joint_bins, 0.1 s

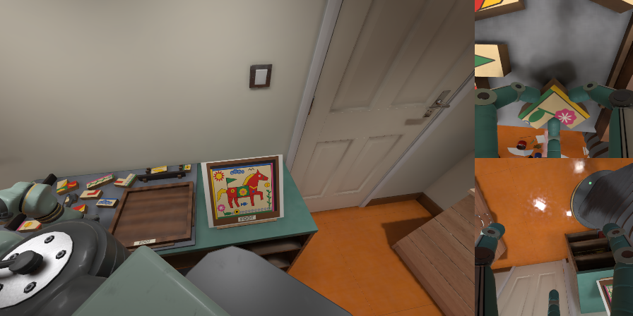R joints 115 85 -84 135 -120 142 90, 266 -382 1098, 0 0 -100, 0 100 0, 142, tips 0 -82 147, 71 41 147, -71 41 147. L joints 89 127 -124 98 -113 66 -58, 33 655 791, 0 0 -100, 97 -23 0, 41, tips 0 30 133, 25 -13 132, -24 -14 132. Torso joints 375. Base. Camera 93 44 1416, 63 39 -67, 52 -85 0

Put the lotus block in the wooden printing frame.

127 128 128 128 128 127 129 255 128 128 128 128 128 128 128 128 128 126 130 134 131 128 133 128 48 128 128 128 128 128 128 128 128 128 129 128 128 128
